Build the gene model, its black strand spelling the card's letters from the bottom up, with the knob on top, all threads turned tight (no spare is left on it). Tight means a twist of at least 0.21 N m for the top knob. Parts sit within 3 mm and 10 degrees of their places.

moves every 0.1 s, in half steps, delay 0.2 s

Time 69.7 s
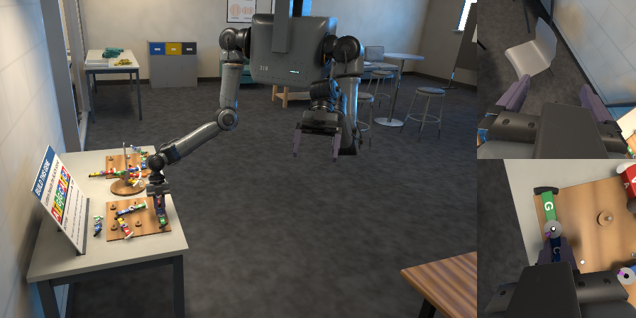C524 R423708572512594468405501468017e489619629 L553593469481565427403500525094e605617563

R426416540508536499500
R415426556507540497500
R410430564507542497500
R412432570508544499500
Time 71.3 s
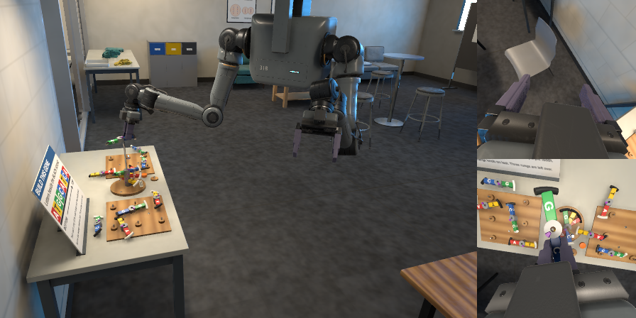C524 R375647636479597484442501582017e473620645 L553593469481565427403500525094e605617563

R503520501
R500506500500500500500
hold
R499500498
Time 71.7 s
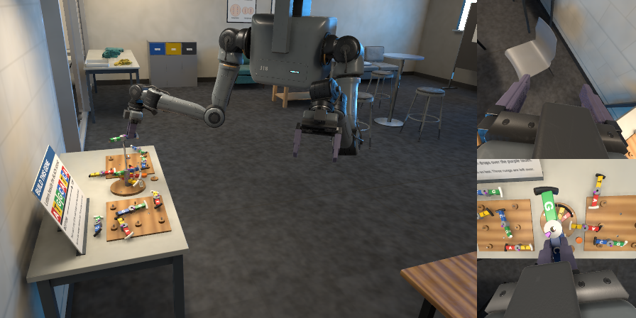C524 R376650643476596486453501588017e475621647 L554593469481565427403500525094e605617563

hold
hold
R500502500
R500506500
R500508500
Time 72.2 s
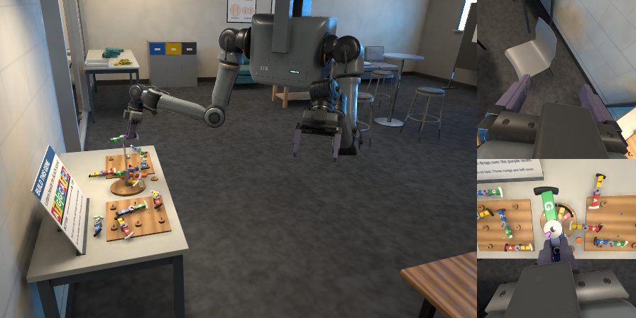C524 R376650643476596486453501588017e475621646 L553593469481565427403500525094e605617563

R500510500
R500512500
R500512500
R500510500
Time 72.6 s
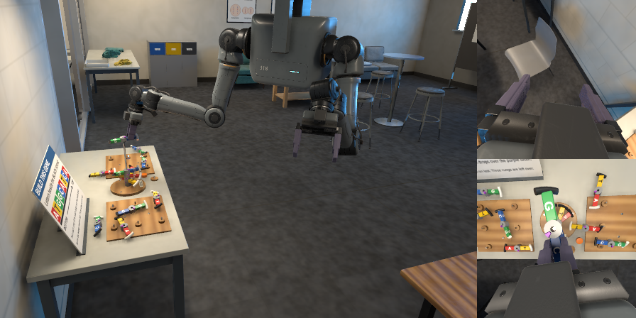C524 R376652643476596486453501588017e476621646 L553593469481565427403500525094e605617563

R500510500
R500510500
R500512500499500503500
R500512500
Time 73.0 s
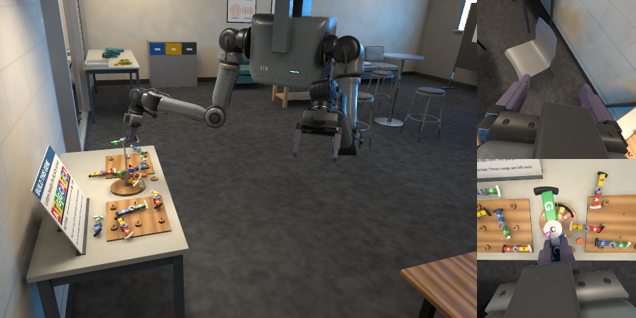C524 R376654643476596486453501588017e476621645 L553593469481565427403500525094e605617563

R500508500499502503500
hold
hold
R498506501496494506500
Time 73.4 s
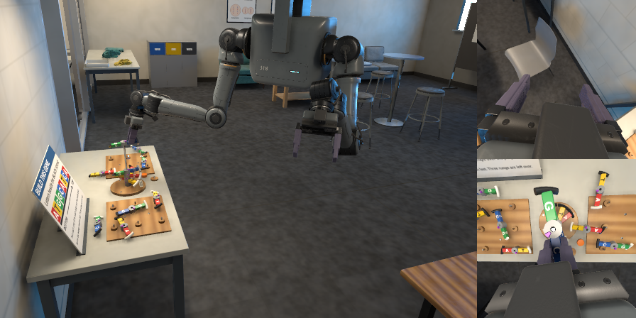C524 R376657643475596485453501588017e478621643 L553593469481565427403500525094e605617563

R499516503495486509500
R498524505498478505500
R497530508501472502500
R494530507500470500500
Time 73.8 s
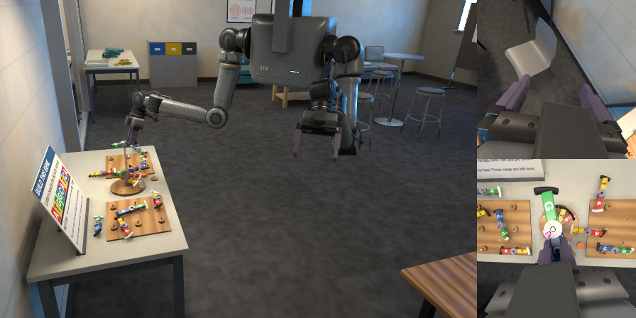C524 R376658643472594482449501586017e479620638 L554593469481565427403500525094e605617563

R493530505498468501500
R493530505500468500500
R493532505500470500500
R493530505500470500500
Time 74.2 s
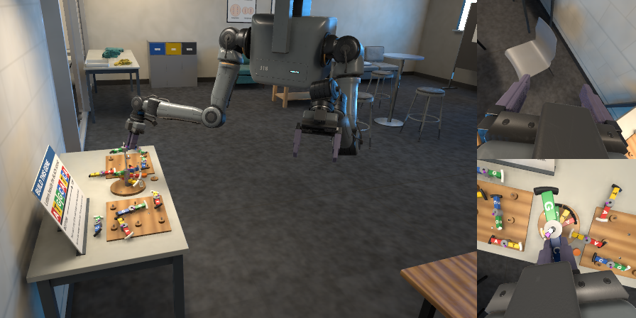C524 R375665645476594475430502572017e475618634 L553593469481565427403500525094e605617563

R493530505501468502500
R493530505501468502500
R493532503500470500500
R493530503500470500500
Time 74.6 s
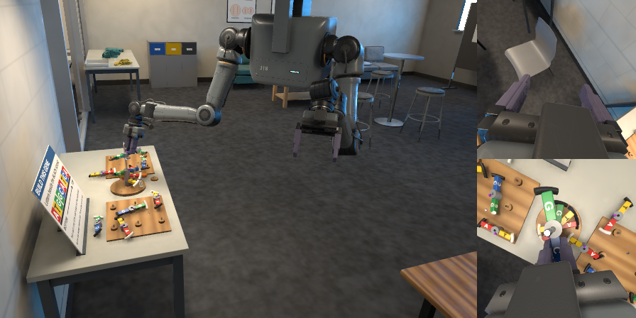C524 R373673646484594470413501550017e468616635 L553593469481565427403500525094e605617563

R493532503500470500500
R496540502500482500500
R498544501
R500536500
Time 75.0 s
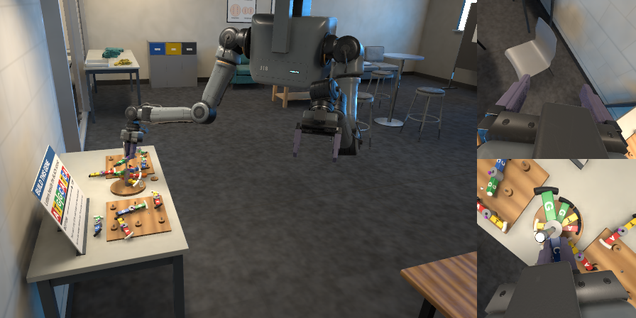C524 R372680647491594467405501530017e462615639 L553593469481565427403500525094e605617563

R500522500
R500514500
R500510500
hold
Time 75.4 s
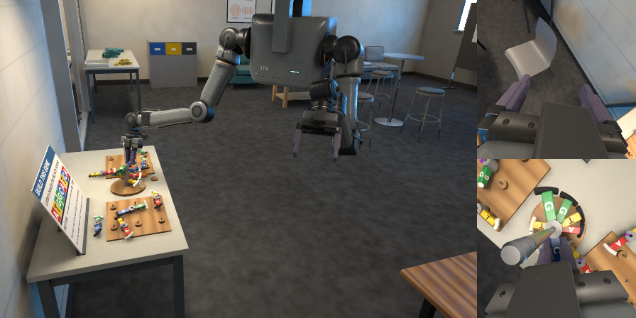C524 R372687647491594467404501529017e461615641 L553593469481565427403500525094e605617563

hold
R500500500
hold
R500500500500500500510
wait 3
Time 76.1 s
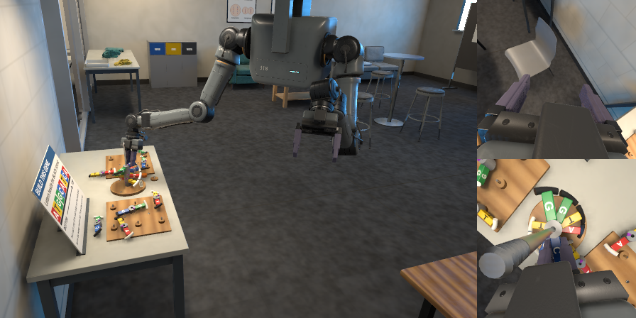C524 R372688647491594467404501529017e461615641 L553593469481565427403500525094e605617563

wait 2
R501498502
R503482507
R508460509500502500500
R529434503505512502500
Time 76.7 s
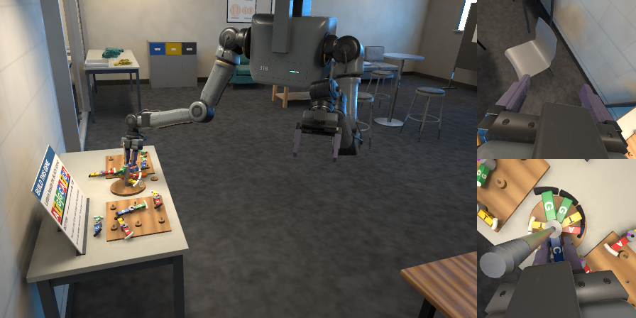C524 R372688647491594467404501529027e461615641 L553593469481565427403500525094e605617563

R553416492509524507505
R576426465513534510500
R585442440514540512500
R582462426512538512500
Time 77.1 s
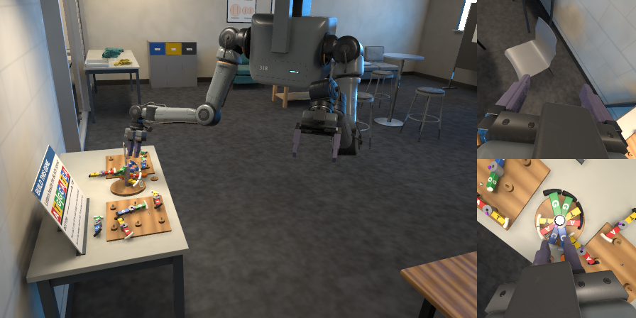C524 R380672647483595474409495542027e480619634 L553593469481565427403500525094e605617563

R570478424507534512500
R558492421505530511500
R548510410502524510500e517500641
R545526402502518510500e465492637
